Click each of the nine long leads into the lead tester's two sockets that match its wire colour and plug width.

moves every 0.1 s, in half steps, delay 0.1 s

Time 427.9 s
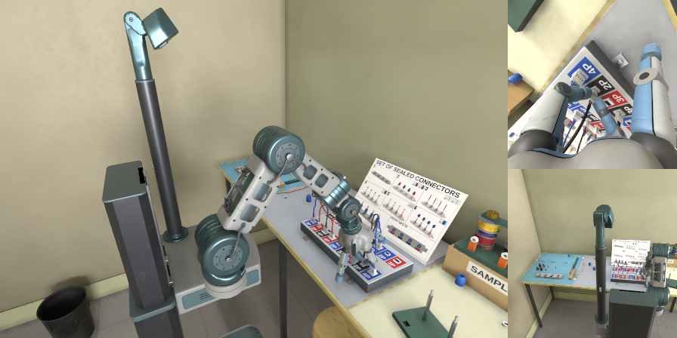C524 R582665427537591517457501590008t500486657i609500650m500513657r403500655e511555397

hold
R500500500
R500496500
R498492499
R498488499498500499500
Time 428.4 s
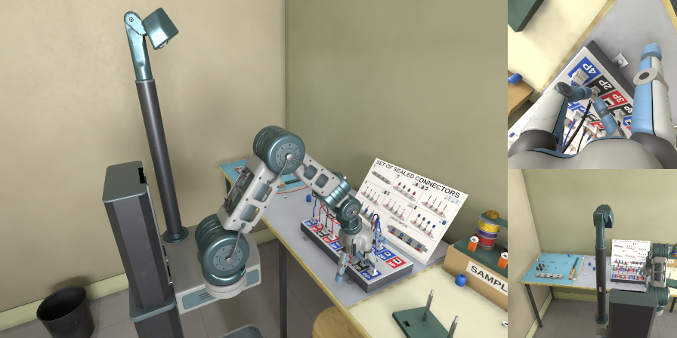C524 R582665427537591517457501590008t500486657i609500650m500513657r403500655e510555396

hold
R499498502
hold
hold
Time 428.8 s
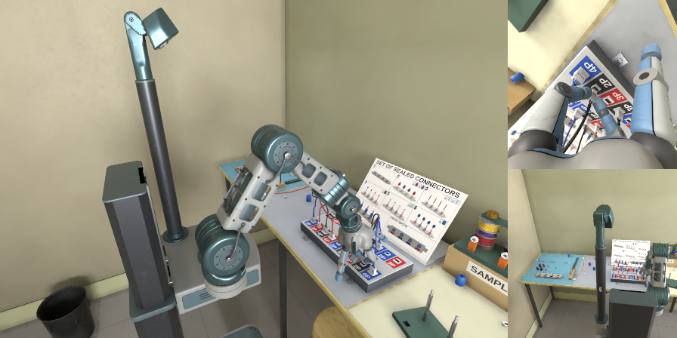C524 R582664427537591516457502590008t500486657i609500650m500513657r403500655e510554396

hold
R500502500
R500506500502500501500
R498510499
R498514499
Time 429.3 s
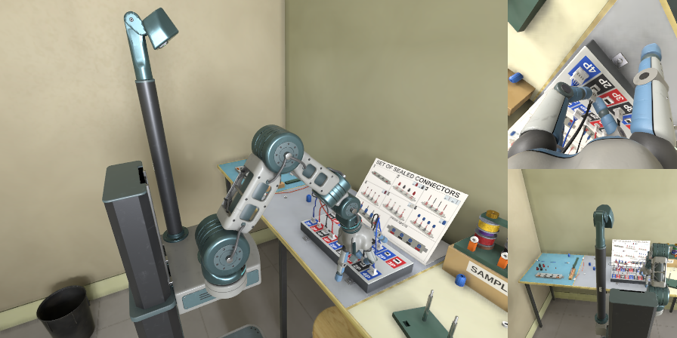C524 R582665427537591517457501590008t500486657i609500650m500513657r403500655e510554396

R500510500
hold
R502504501
R504504501
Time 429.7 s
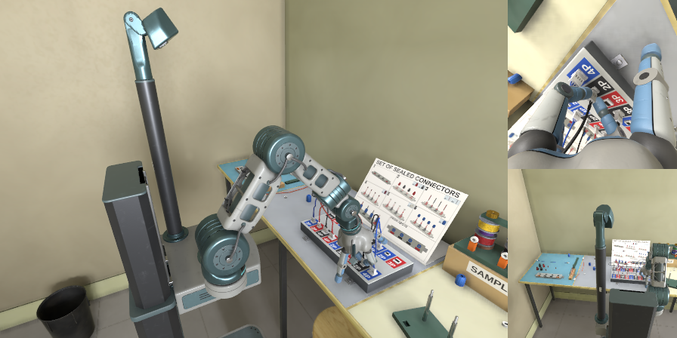C524 R582666427537591517457501590008t500487657i609500650m500513657r403500655e511555397

R504504501501500503500
hold
R502504501500500500500
hold
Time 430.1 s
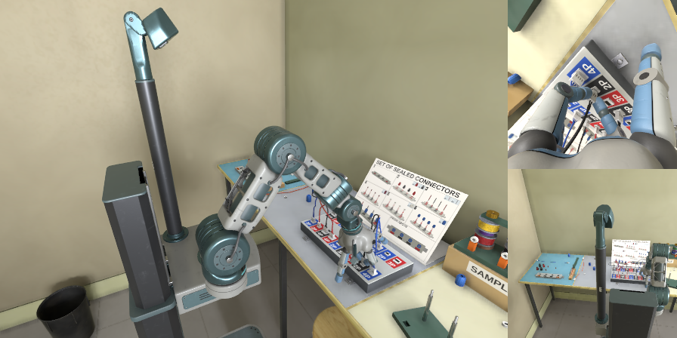C524 R582666427537591517457500590008t500487657i609500650m500513657r403500655e511555397

hold
hold
R501504498t500510495i503500498m500483490r496500499
Rt500518489m500472481r495500498
R503510499t500522486i502500499m500467476r498500499
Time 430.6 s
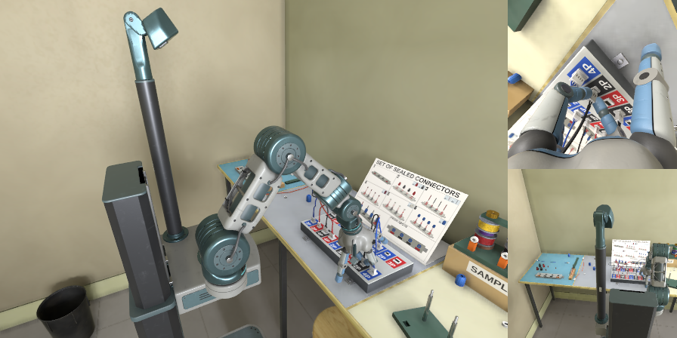C524 R582666427537591517457500590007t500487656i610500650m500513657r400500655e511555397

R503516499r501500501
R501522498i499500501r503500501
R501526498r503500501
Rt500520488
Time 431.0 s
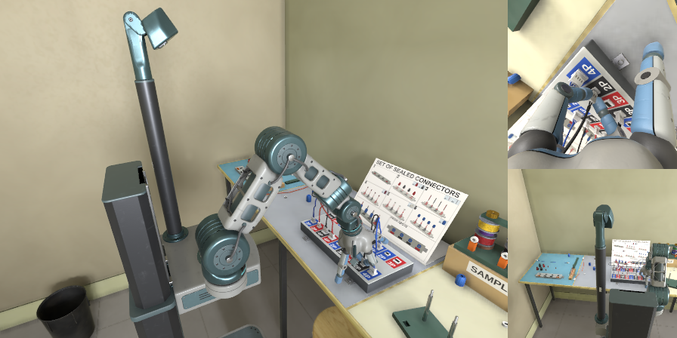C524 R582667427537591517457501590006t500488655i610500649m500513657r401500655e513556397

hold
hold
R501510496
R501504496
R501502496t500514492i503500498m500476484r493500497
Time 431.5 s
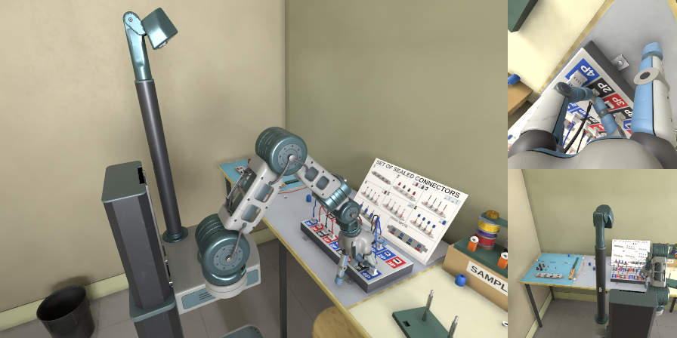C524 R582667427537591517457501590006t500488655i610500650m500513657r402500655e512556397

Rt500502499i506500496m500492495r486500492
Rt500494502i512500490m500505500r481500488
Rt500492502m500506500
Rt500492503i509500492m500506501r489500492
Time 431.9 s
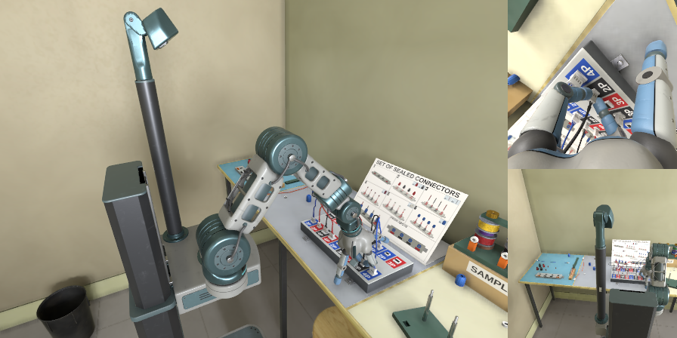C524 R582667427537591517457501590010t500487656i618500644m500516657r388500647e512556397

R503504497t500491503r493500494
Rt500491503m500501500r494500496
R504500495t500490503i501500499r496500497
R500496494498500506500m500499500r497500498
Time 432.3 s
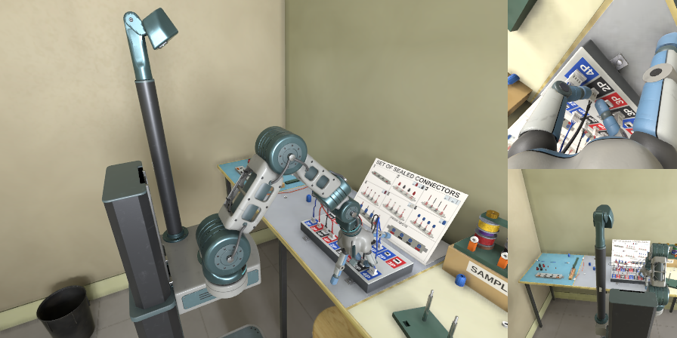C524 R582667427537591517457501590017t500484656i624500638m500520657r378500640e512555397

R499488491496500511500t500491503
R493478489494500517500t500492503
R487468489491500522500t500493503
R473452486487500527500
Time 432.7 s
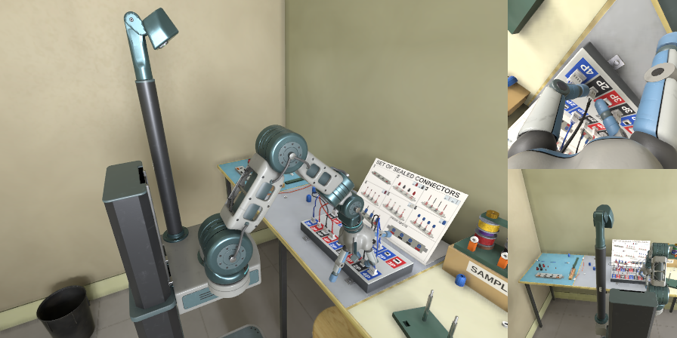C524 R581664426529595514457500590024t500477658i624500638m500519657r376500638e512554397

R458442482484500530500t500502500
R438438472488500525500t500506498
R424440465491500518500
R413442458497500507500
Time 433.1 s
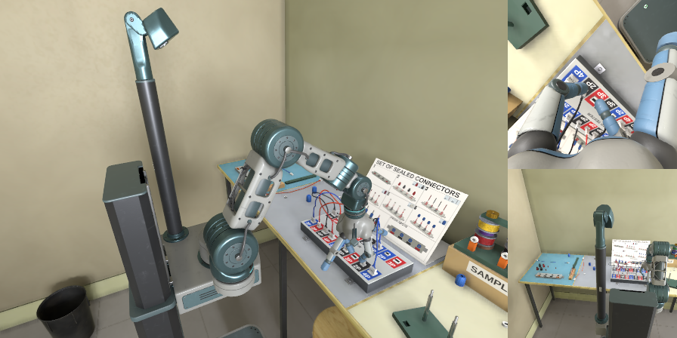C524 R570652421511599505457500590022t500478658i624500638m500519657r376500638e504548394

R411446460
R421440466501500498500t500501500
R440432473501500496500
R460430482
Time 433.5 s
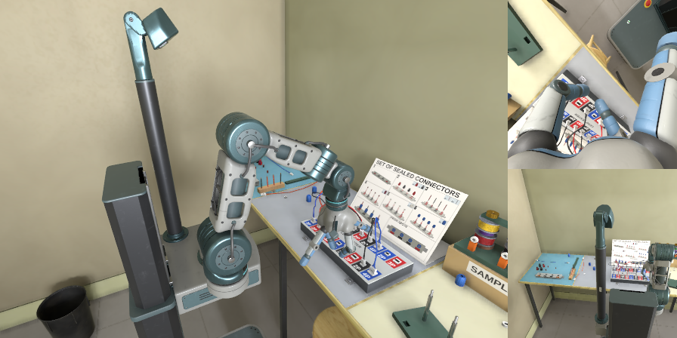C524 R553640414511599505457500590020t500480658i624500638m500519657r376500638e483543386

R475440488502500501500
R488464493500500500500
R496486499
hold
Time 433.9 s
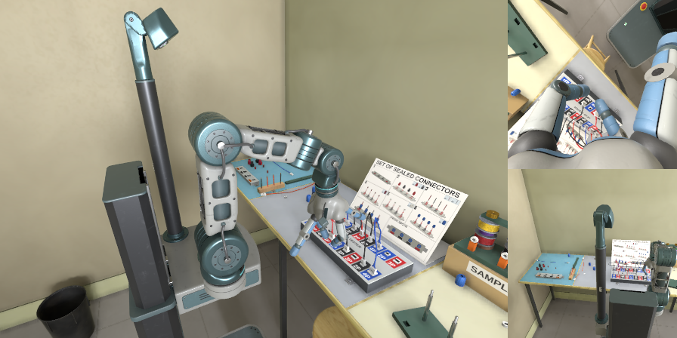C524 R548630411513599506457501590019t500481658i624500638m500519657r376500638e476542383

hold
hold
B500500502
B499500508
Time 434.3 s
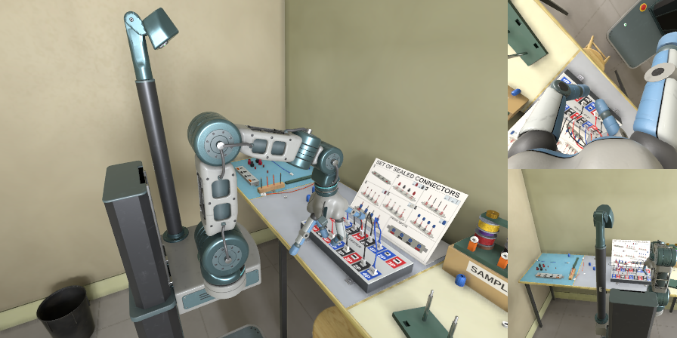C524 R548630412513599505457501590019t500481658i624500638m500519657r376500638e477542383

B499500517
B498500526
B497500535
B496500543
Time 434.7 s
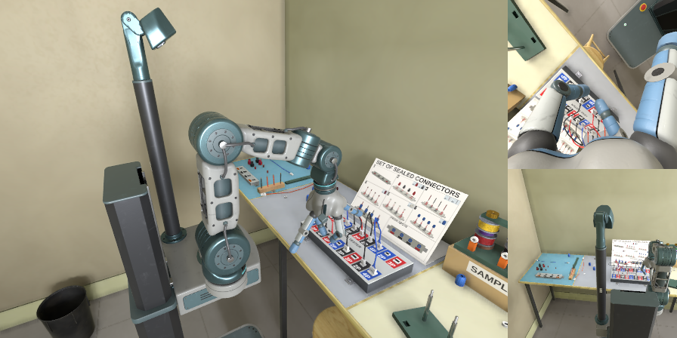C524 R548630417512599506452500587019t500481658i624500638m500519657r376500638e478542384

B496500550
B496500555
B495500561
R499500502 B494500567
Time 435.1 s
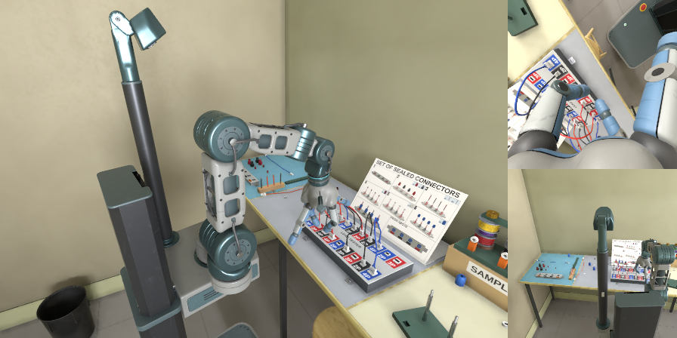C524 R545630431511599508438500579019t500481658i624500638m500519657r376500638e482542388

B494500572
B494500576
B494499579
B493499581
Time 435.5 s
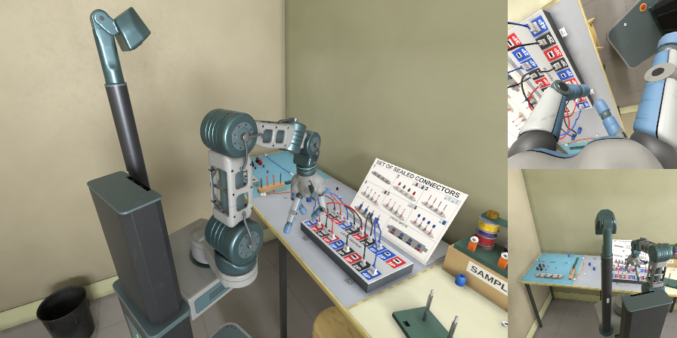C524 R537630450509599510422500563019t500481658i624500638m500519657r376500638e485542394

B493499581
B493499580
B493499580
B494499578
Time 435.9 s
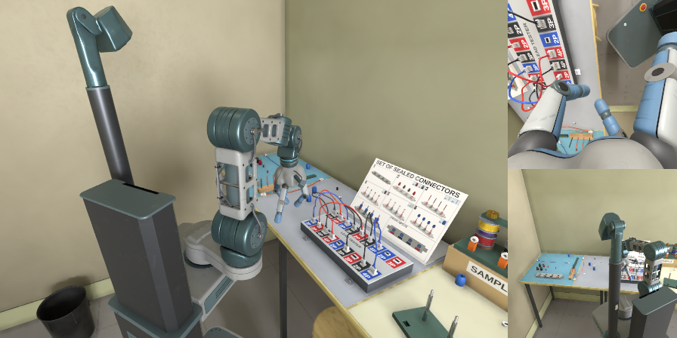C524 R523630468506599512409501542019t500481658i624500638m500519657r376500638e487542401

B494499575
B494499570
B494500565
B495500560
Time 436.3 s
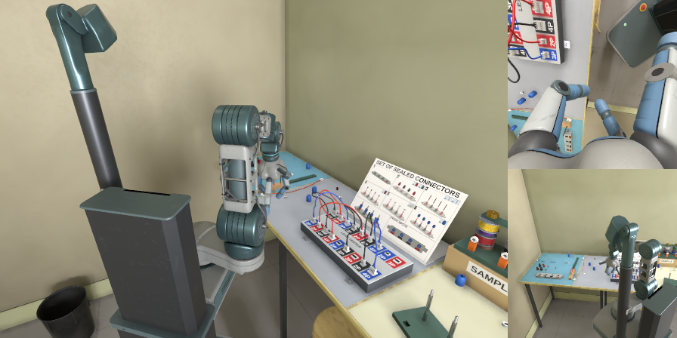C524 R508630482503599513402501520019t500481658i624500638m500519657r376500638e487542408

B496500554
B496500547
B497500539
R501500498 B498500532
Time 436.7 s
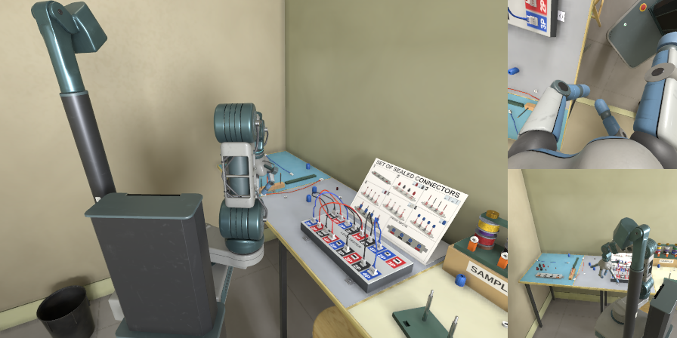C524 R495630488501599514400501504019t500481658i624500638m500519657r376500638e486542412

B498500523
B499500514
R503498499 B500500506
B504500504
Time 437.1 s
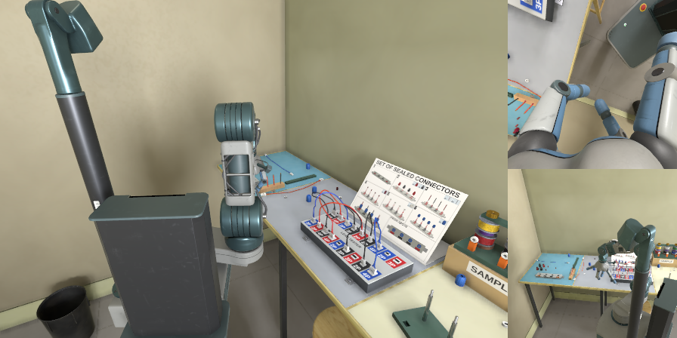C524 R490630491500599514400501498019t500481658i624500638m500519657r376500638e486542414

B512500507
B522500514
R499502504 B532500520
B541501526
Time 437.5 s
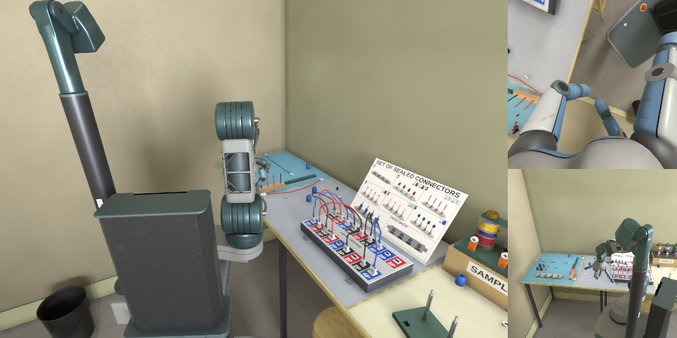C524 R488630499500599514400500495019t500481658i624500638m500519657r376500638e486542424

B548501531
B554502534
B559502536
B563502538
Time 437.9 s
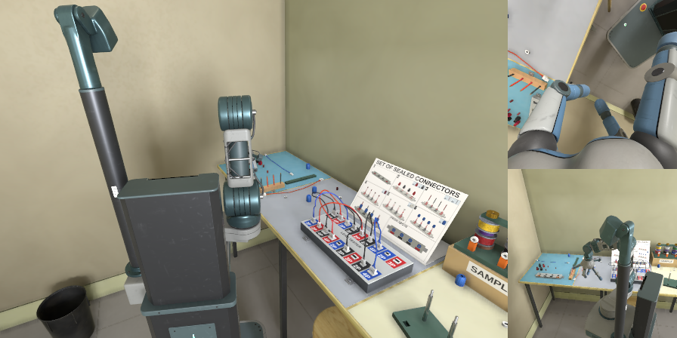C524 R478630524498599514401500486019t500481658i624500638m500519657r376500638e483542452

B566502539
R497500501 B567503541
B567503541
B565502538
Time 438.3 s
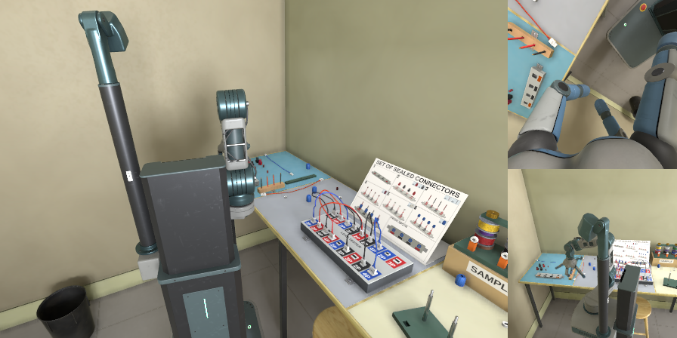C524 R461630557497599513404500473019t500481658i624500638m500519657r376500638e475542486

B562502535
B558502535
B552502532
B545501527
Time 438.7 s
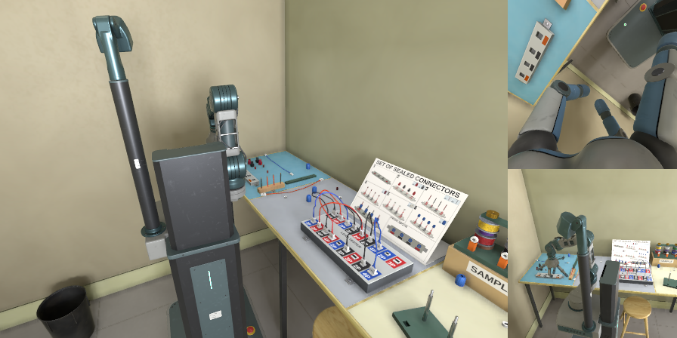C524 R443630585495599513407500463019t500481658i624500638m500519657r376500638e465542514

B537501521
B529501517
R503500499 B519501512
B509500505
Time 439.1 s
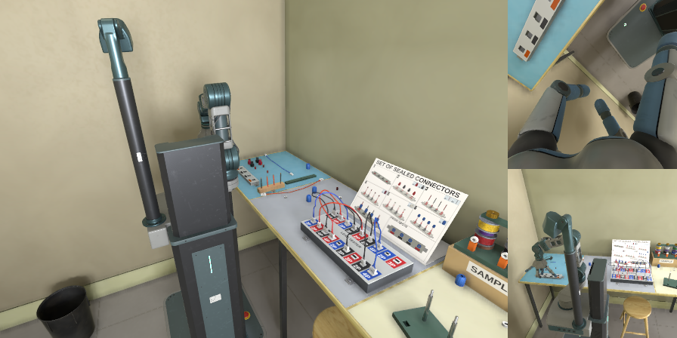C524 R431630600495599512410501457019t500481658i624500638m500519657r376500638e459542529

hold
hold
hold
hold
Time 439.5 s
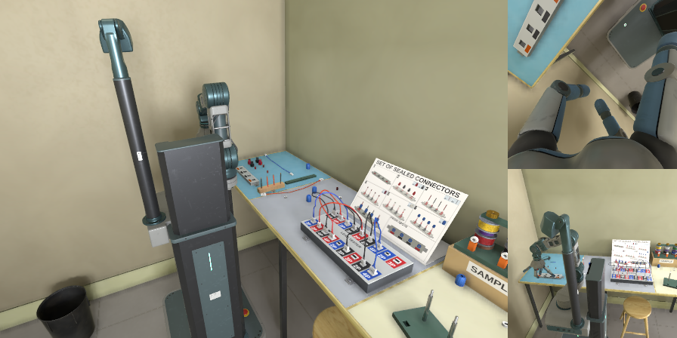C524 R430630600495599513410501457019t500481658i624500638m500519657r376500638e459542529

hold
R502500501t500499500m500501500
R515504506
R532508510498500499500
R556514517
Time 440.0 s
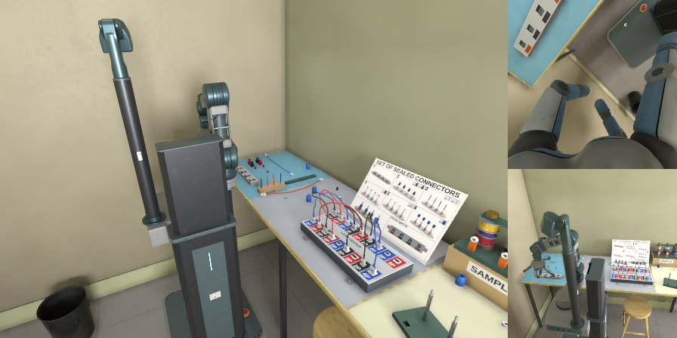C524 R432630601495599512410500456021t500480658i624500638m500520657r376500638e459542529

R573518521496500499500
R592522528496502499500
R609526535495502496500
R621528537495502496500
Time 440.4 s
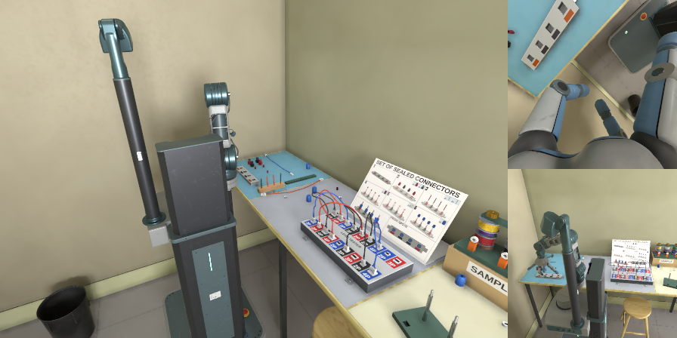C524 R449634606495599509410500457021t500480658i624500638m500520657r376500638e460543535

R624526539495500496500
R626520539497500497500
R628514540497502497500
R628508540495502496500e545532556
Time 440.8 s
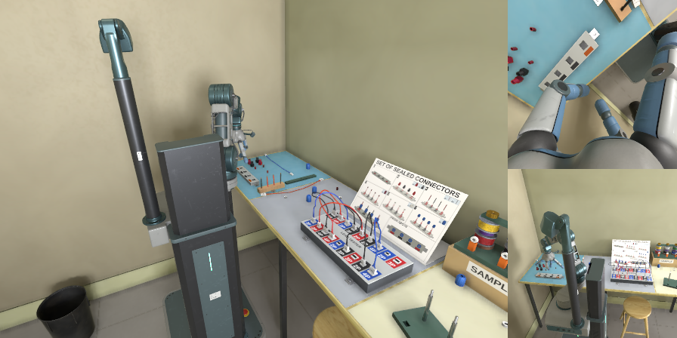C524 R476639614497600506410499457021t500480658i624500638m500520657r376500638e466546547

R628506540495500496500
R626512539495500496500
R624524541496502494500
R619544541496502494500
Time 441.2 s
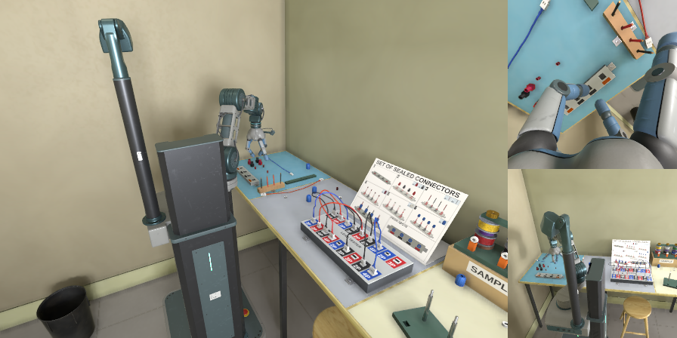C524 R503642622498600501410499457021t500480658i624500638m500520657r376500638e477555561

R614558537497502497500
R609570535497500497500
R604574535498500495500
R594570534498500495500
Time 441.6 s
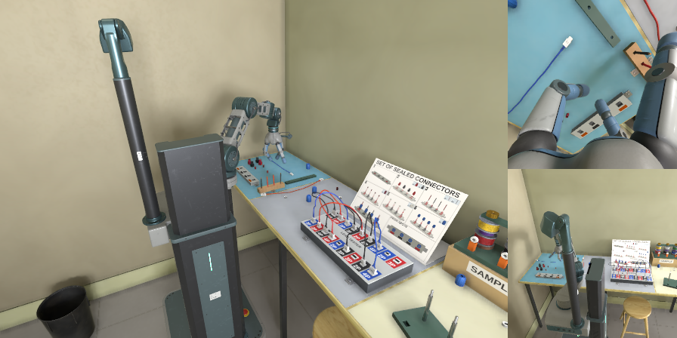C524 R527654629500600498409499458021t500480658i624500638m500520657r376500638e490570575

R585564530498502495500
R568552524498502495500
R554540522
R536526518499500497500
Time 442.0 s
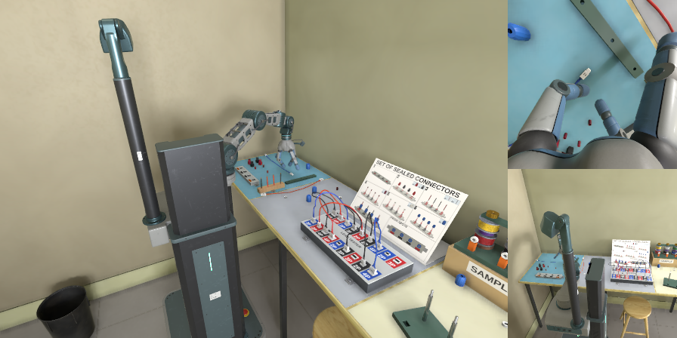C524 R544667634501600495409499459021t500480658i624500638m500520657r376500638e497588585

R521518512
R509508505
R504502501
R499500502501500498500
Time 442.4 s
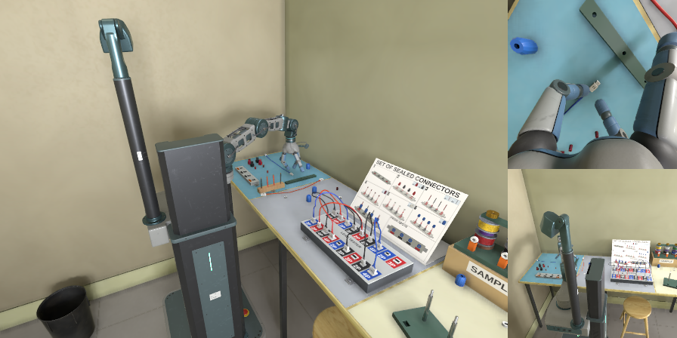C524 R548670635502600495409499459021t500480658i624500638m500520657r376500638e498593588

R499500504
hold
hold
R500508500
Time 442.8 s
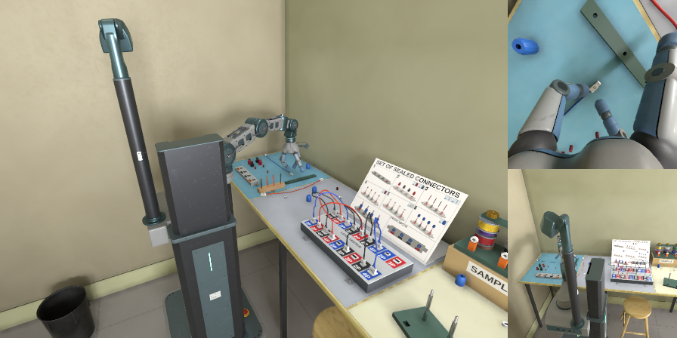C524 R548670636502600495409500459021t500480658i624500638m500520657r376500638e497593588

R498516499
R497526501
R497530501e504520500
R499530502
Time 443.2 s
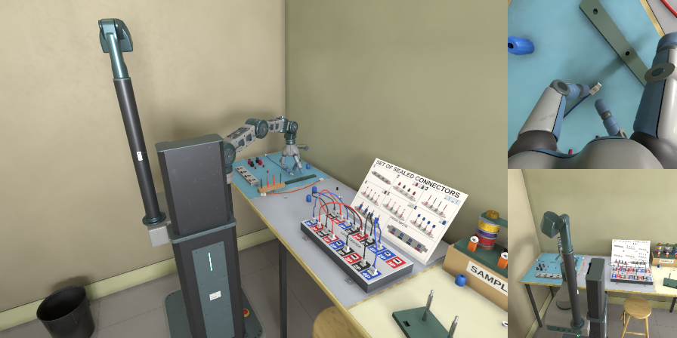C524 R548675636502600495409500459021t500480658i624500638m500520657r376500638e498596588

R500526500
R499518502
R497512501
hold
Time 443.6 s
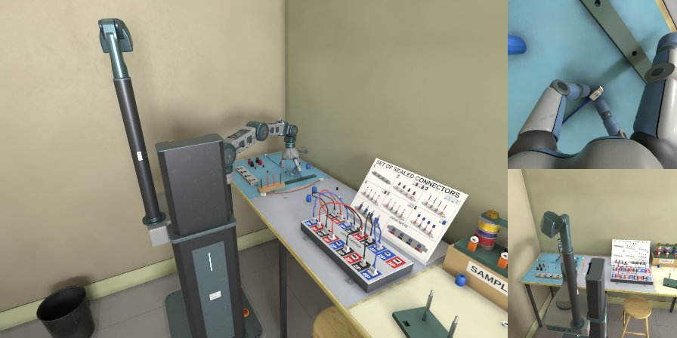C524 R548679636503600495409500459021t500480657i624500638m500520657r376500638e498598589

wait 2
Rt500505500m500495500
hold
Rt500505500m500495500
Rt500505500m500495500
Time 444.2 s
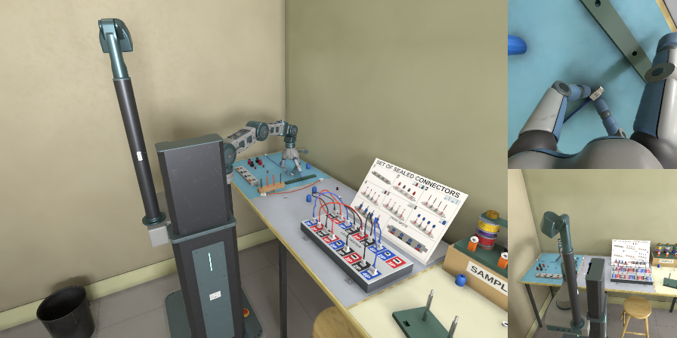C524 R548679636503600495409500459013t500484657i624500638m500516657r376500638e498598588

Rt500505500m500495500
Rt500501499m500499499
Rt500503497i498500502m500494496r501500501
Rt500506496i495500505m500490494r504500504
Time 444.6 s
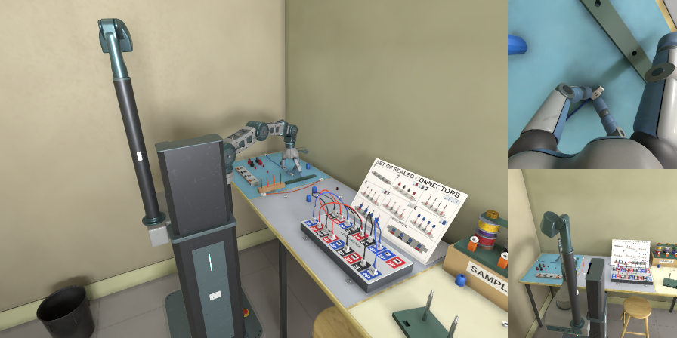C524 R548679636503600495409500459010t500486658i624500638m500515658r376500638e498598588

Rt500508496i493500506m500488494r507500506
Ri493500506r507500506
Rt500507497i493500505r507500506
Ri493500505r507500505
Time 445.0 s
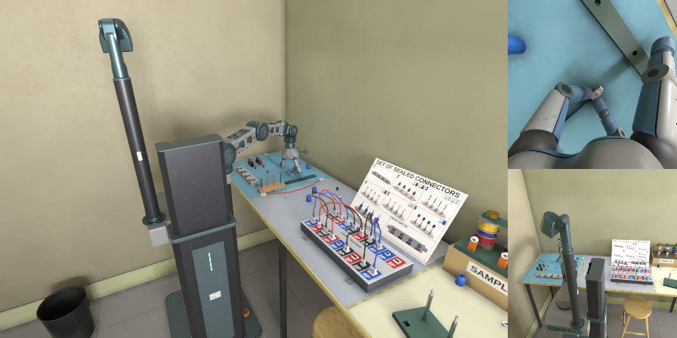C524 R548679636502600495409500459008t500487657i617500644m500514657r383500644e498598588

Ri493500505r507500505
Ri493500505r506500504
R501502498t500506497i493500505m500490495r507500504
R501498498t500505498m500491496
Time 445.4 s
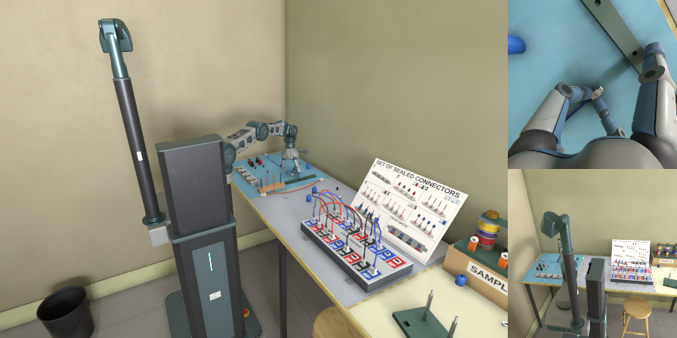C524 R548679636502600495409500459008t500487657i609500650m500514657r390500649e498598588

R501490496i498500501m500492496r506500504
R504482491502502501500i502500498r507500504
R507476481502506501500i503500498
R511474470502510501500t500505498i499500500r502500501
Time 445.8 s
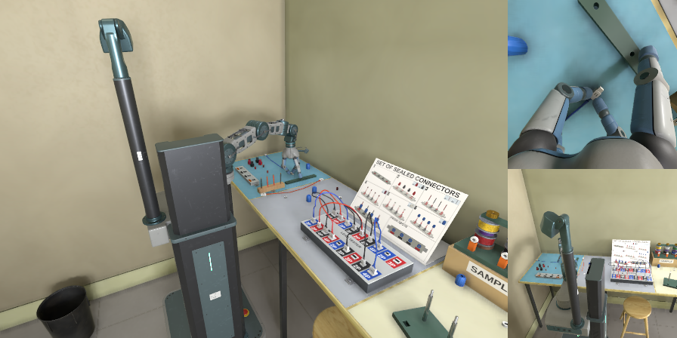C524 R548677635502600496409500459008t500487657i606500652m500514657r397500653e499594586

R515478461502516501500t500504498i497500502m500493497r501500500
R517482449504524501500i497500501r501500500
R522486438504530501500i498500501
R523488428504534501500e521466439
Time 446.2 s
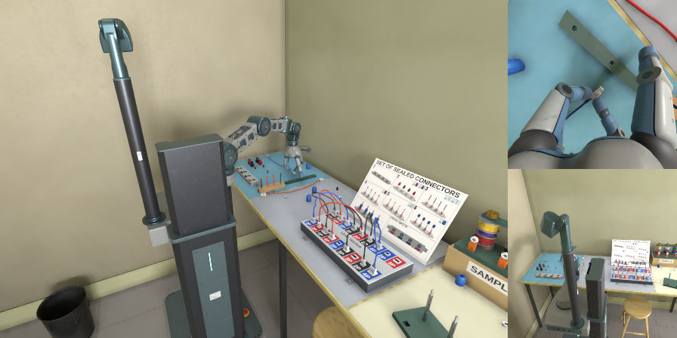C524 R552672626501600498404501473008t500487657i604500653m500514657r399500654e502586577

R520492420504538501500i497500501
R516494412504542501500
R506494410502546501500r499500500
R494498410500548500500
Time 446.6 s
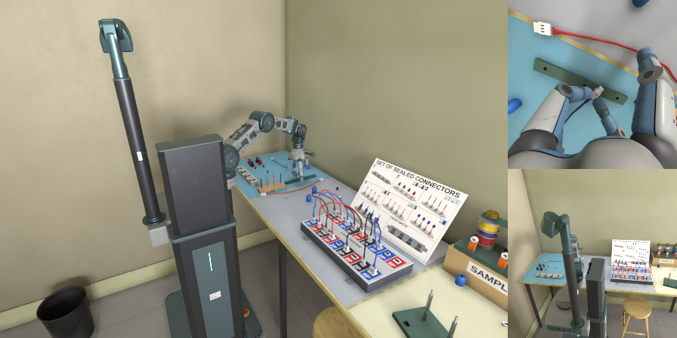C524 R556671608501600500400501502008t500487657i601500654m500514657r399500654e505577563

R485500411500548500500
R478502410499546502500
R469504413499542502500
R458506420499538502500
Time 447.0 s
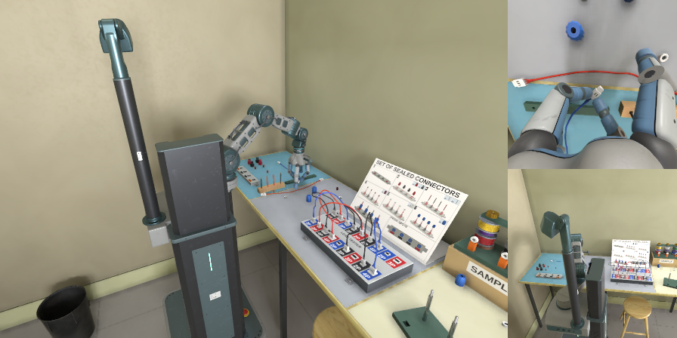C524 R552671590500600500407500536008t500487657i601500654m500514657r398500654e502567551

R453506427500532500500
R451508437500526500500
R455508444499520502500
R458508454497516503500
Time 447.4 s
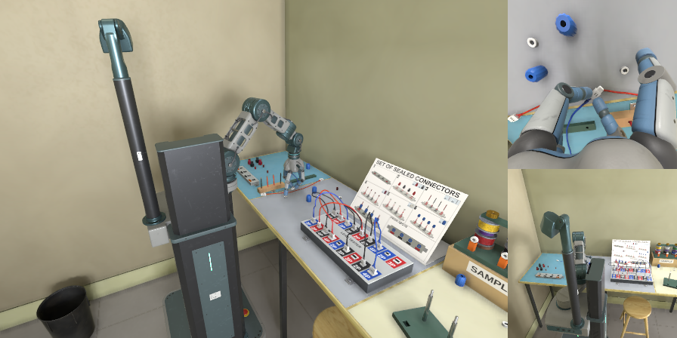C524 R542673575501600501417500556008t500487657i601500654m500514657r398500654e497559542

R464506461497512503500e486488475
R470506467497508503500
R476506472497504503500
R482504480497502503500
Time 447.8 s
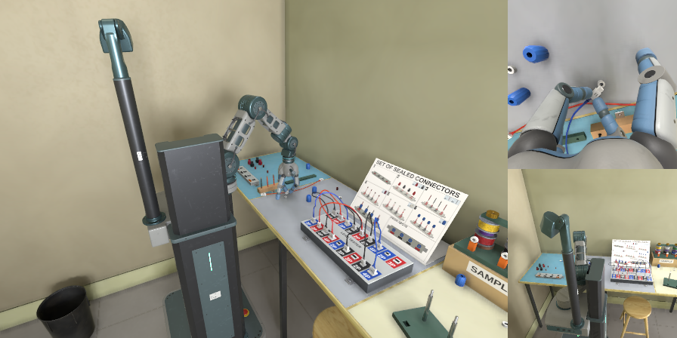C524 R535674567499600499422500562008t500487657i601500654m500514657r398500654e494557538

R488502487
hold
hold
hold
